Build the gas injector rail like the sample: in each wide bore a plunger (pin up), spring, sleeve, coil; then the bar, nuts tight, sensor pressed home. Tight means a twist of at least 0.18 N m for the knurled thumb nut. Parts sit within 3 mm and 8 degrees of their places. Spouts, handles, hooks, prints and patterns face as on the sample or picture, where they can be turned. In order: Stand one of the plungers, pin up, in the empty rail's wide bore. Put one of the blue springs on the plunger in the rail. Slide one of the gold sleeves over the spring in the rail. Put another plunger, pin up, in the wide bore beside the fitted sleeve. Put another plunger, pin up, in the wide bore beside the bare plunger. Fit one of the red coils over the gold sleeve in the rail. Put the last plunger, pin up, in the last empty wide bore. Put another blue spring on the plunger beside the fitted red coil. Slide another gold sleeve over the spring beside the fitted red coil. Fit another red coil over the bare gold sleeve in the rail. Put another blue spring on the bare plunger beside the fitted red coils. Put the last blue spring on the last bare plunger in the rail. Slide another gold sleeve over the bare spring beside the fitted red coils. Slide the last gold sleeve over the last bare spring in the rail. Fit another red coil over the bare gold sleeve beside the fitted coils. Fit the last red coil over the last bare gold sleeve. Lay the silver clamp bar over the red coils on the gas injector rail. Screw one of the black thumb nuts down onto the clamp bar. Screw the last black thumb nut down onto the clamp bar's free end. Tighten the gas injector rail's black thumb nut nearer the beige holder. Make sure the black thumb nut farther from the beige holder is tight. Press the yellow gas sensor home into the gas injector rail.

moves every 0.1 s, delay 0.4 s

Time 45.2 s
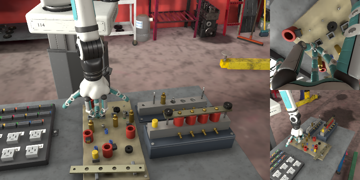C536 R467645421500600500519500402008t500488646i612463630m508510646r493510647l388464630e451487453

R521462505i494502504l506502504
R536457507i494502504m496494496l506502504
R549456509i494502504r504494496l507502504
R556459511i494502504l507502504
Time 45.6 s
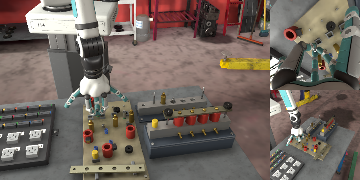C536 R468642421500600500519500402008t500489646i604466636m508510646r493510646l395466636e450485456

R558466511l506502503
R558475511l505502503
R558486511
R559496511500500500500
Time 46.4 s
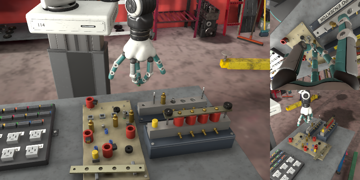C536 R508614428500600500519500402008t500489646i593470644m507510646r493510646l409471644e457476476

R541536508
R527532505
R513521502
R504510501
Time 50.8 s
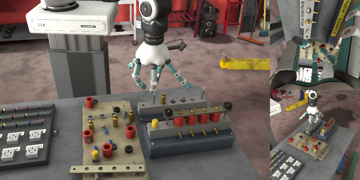C536 R515613419500600501443501418037t500473647i611464631m515521647r484521647l389464631e461480471

R446523475499537501500
R447533475500536501500
R452538477500533500500
R463536483499525500500
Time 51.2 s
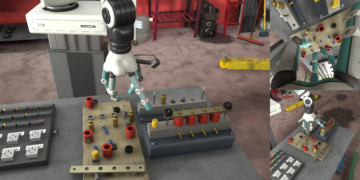C536 R489615406501600501406501467037t500473647i612463630m515521647r484521647l388464630e452478466

R476529490499517501500
R488518496499508501500
R496509499
hold
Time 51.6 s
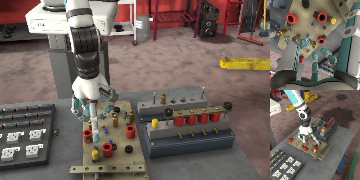C536 R468630395501600501402501518037t500473647i612463630m516521647r484521647l388464630e446484454

hold
R499499501500500500500
hold
R499501501
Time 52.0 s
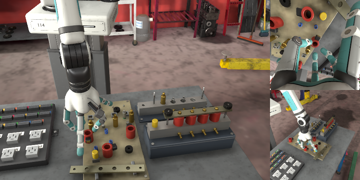C536 R463637393500600500404500528037t500473647i612463630m516521647r484521647l388464630e444490448

R499505501
R500510502
R500511502499501500500
R499510501
R499508501
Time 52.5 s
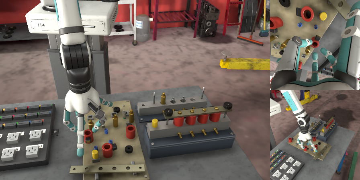C536 R463637393500600501404500528037t500473647i612463630m516521647r484521647l388464630e444490447

R499506501t500503500i501500499m498497500r502498500l499500499
R499504501t500505500m497495500r503496500
R499502501t500505500m497495500r503496500
Rt500505500m496495500r503496500
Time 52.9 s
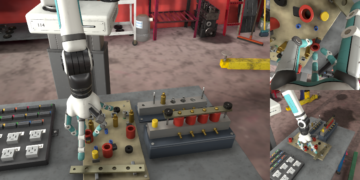C536 R463642393500600500404500529037t500473647i612463630m516521647r484521647l388464630e445493445

Rt500501500m499499500r503496500
Rt500503498m497497498r502498499
Rt500507496i499500500m496494496r503496497l500499500
Rt500509496i496501503m495494496r503495496l504501503
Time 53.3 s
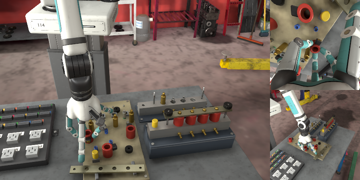C536 R463644393500600500404500529029t500478647i611464631m513518647r487518647l389464631e446494444

R500496501t500507497i494502505m496495497r503496497l506502505
R499491501i496502503l506502505
R499481501i498501502l506502505
R499471501500499500500l506502505
R501463502500497500500t500507497i500500499m496494497l503501503
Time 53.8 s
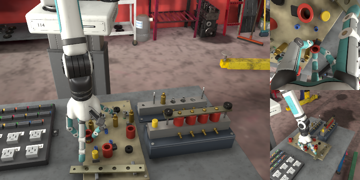C536 R463644393500600500404500529027t500478647i607465634m512517647r487517647l391464632e446494444

R505459504500492500500t500508496i499500500m496493496r504495497
R513458509500482500500t500509496i497501502r505494497
R521462514500471500500i494502504l501500500
R528472518500460500500
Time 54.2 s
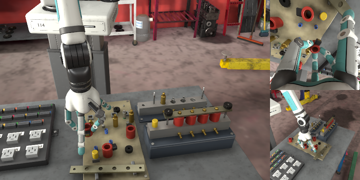C536 R463637393500600500404500529027t500478647i601467639m512517647r487517646l398467639e445490448

R532482520501454500500i497501502m495493496
R534491521501451500500
R534496521500451500500
R534499522500451500500
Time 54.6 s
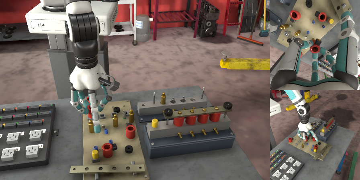C536 R470619398500600499400500496026t500479647i596469642m513517647r488517646l402468641e444480459

R534499522500450500500
R534499522500450499500
R534499522500451499500
R534499521500451500500
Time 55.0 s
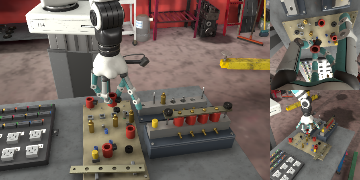C536 R485616406500600500428500431026t500479647i595469643m513517647r488517646l405469643e449478465

R534499521500451500500
R534499522500451500500
R534499522500450500500
R534499522501450500500
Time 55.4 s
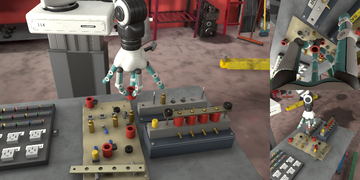C536 R500616416500600499493499400026t500479647i595469643m513517647r488517646l405469643e455478469

R533498520501453500500
R528499518500459499500
R522502514500468499500
R512508509500480499500
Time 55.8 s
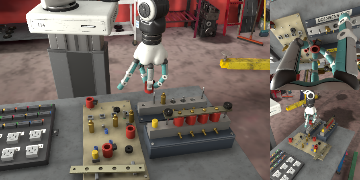C536 R515616425500600499562500422026t500479647i595469643m513517647r488517646l405469643e461479473

R505512505500491500500
R501512502500497500500
R500508501
hold
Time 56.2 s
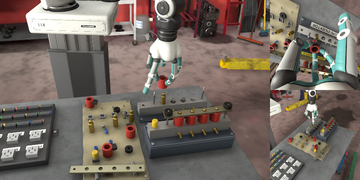C536 R527617432500600500594500466026t500479647i595469643m513517647r488517646l405469643e467482475

hold
hold
hold
R499501500
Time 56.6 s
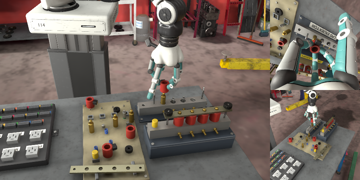C536 R527621432500600500596500471026t500479647i595469643m513517647r488517646l405469643e470484474

R499503500500501500500
R498504501
R499504501
R499507501
R499509501
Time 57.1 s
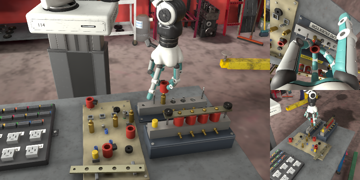C536 R527622432500600500596500471026t500479647i595469643m513517647r488517646l405469643e471484474

R499509501
R499508501
R499509501
R499509501
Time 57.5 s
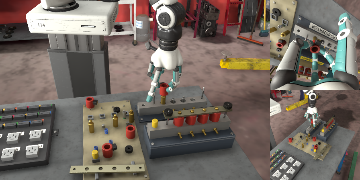C536 R527625432500600500595500470026t500479647i595469643m513517647r488517646l405469643e472486473

R499507500
R499506500
R499506501
R499506501m496493496r504493496l495499497
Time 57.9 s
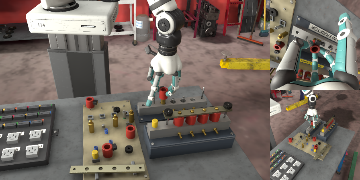C536 R527629432500600500595500470026t500479647i595469643m513517647r488517646l405469643e474488471

R500505501
R499504501t500507496m497495497r503495497l497499498
R499503501t500503499m499498499r501499499l501500501
R499502501t500499500m500501500r500501500l503501502
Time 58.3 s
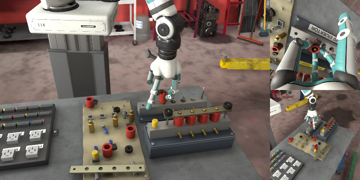C536 R527633432500600500595500470026t500479647i595469643m513517647r488517646l405469643e475490470

R499501501r500501500
Rm500501500r499501500
Rt500499500m501501500
Rt500497500i503499498m502503500r498502500l497499498
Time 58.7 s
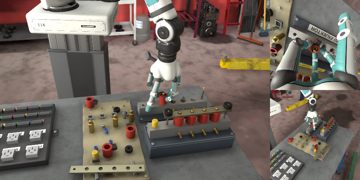C536 R527635432500600500595500470028t500478647i595469643m513517647r487518646l402468642e476491469

Rt500496500i508497495m503504500r498503500l493497495
Ri510497493r498503500l490497493
R499498501i509497493l488496490
R499495501i507498494
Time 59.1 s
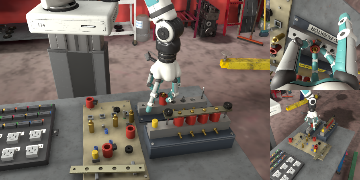C536 R527635432500600500595500470030t500477647i595469643m514518647r486519647l404469643e477492469

R499491501t500503500i509497492m498498500r501498500l491497492
R499481501t500506500m496495500r503495500
R499472500500501500500t500506500r505493500l494498494
R497469500500504500500t500506500m496495500r503496500
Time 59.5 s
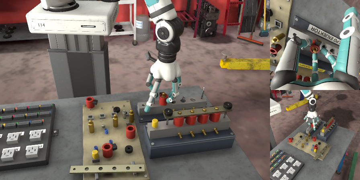C536 R527635432500600500595500470038t500473647i604466637m516522647r484522647l396466637e477491469

R492473499500509500500t500505500m496495500r503496500
R483483496500521500500t500504498i499500501m497496498r502498499l498500498
R474492492500534500500t500502499i500499500m499498499r501499499l496499497
R466497490500544500500i501500500r501499500l498499498
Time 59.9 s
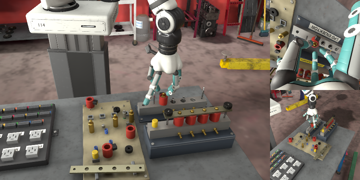C536 R527626432500600500595500469027t500479647i612464629m513518647r487517647l389464631e473487471

R463498489500550500500t500500501l496499496
R461500489500552500500
R461500489500553500500
R462502490500552500500
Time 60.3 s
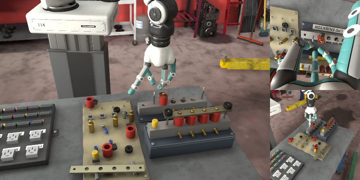C536 R519620429500600500577500436019t500483646i613463629m510514646r489515646l390464632e467482473

R464507491500549500500
R471518492500539500500
R479527495500527500500
R488532498500515500500
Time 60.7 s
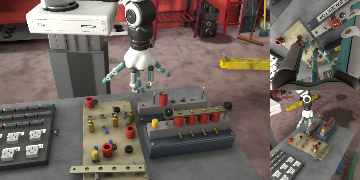C536 R503620424500600500510500400019t500483647i612464630m510514646r490514647l387464629e459479471

R495531500
R499522501
R499511501499500500500
R499503501
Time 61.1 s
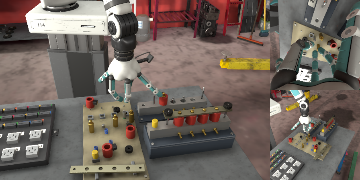C536 R492629421500600500459501409018t500483647i612464630m510514646r490514647l387464629e457481466

R499500501500500500500
hold
hold
R500504501
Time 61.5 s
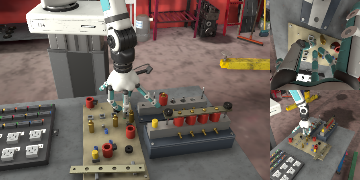C536 R492638421500600500457500410018t500483647i612464630m510514646r490514647l387464629e460486460

R500509501
R499511501
R499510501
R499508501
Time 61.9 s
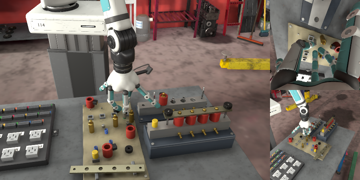C536 R492638421500600500457500410018t500483647i612464630m510514646r490514647l387464629e461486460

R499507501t500502500m499499500r501498500
R499505501t500505500m497497500r503496500
R499502501t500505500m497496500r503496500
R499500501t500506500m497496500r503495500
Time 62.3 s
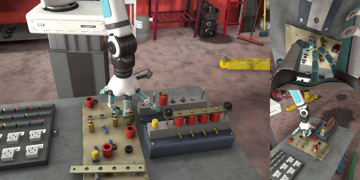C536 R492643421500600500457500410018t500483647i612464630m510514646r490514647l387464629e463489458

Rt500506500m497496500r503495500
Rt500502499m500499500r501498499
R499500501t500505496i500499500m498497497r503496496l502500502
R499500501t500508494i497501502m496494495r505494494l505501505
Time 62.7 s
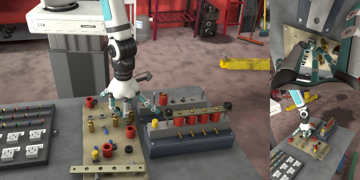C536 R492645421500600500457500410012t500487647i612464630m508512647r492511647l387464629e464491457

R499497501t500510494i494502505m495494495r506493494l506502505
R499492501t500509495i494502505r506493495l506502505
R499482502i494502505l506502505
R500471502i494502505l506502505
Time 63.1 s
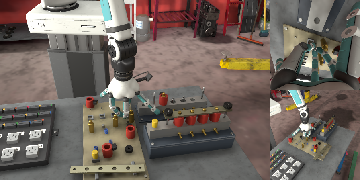C536 R492645421500600500457500410008t500489647i612464630m508510647r492510647l388463629e464491456

R503462502500499500500i494502504l506502505
R508458503500498500500i494502504l506502504
R520458506500495500500
R534461509500491500500i495502503l502501501
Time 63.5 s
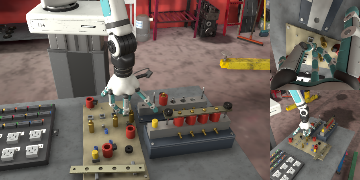C536 R492640421500600500457500410008t500490647i604466637m507510646r493510646l395466636e462489458

R547469512500488500500i495501503l503501502
R554479514500487500500i496501502l504501502
R557490515500486500500
R557497515501486500500i498501501r506494496
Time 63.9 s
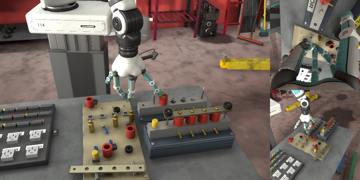C536 R498623422500600500462500407008t500490647i598468641m507510646r493510646l402468641e457480468

R556503515501486500500i497501501l503501501
R556510515500486499500
R555521515500486499500i497501501m495495496l504501502
R551529514500487499500
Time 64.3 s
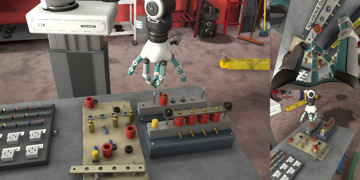C536 R522616428500600500481500402008t500490647i593470643m507510646r493510646l406469643e464480474

R540533511500490499500
R527530507500493499500
R513520503
R503510501
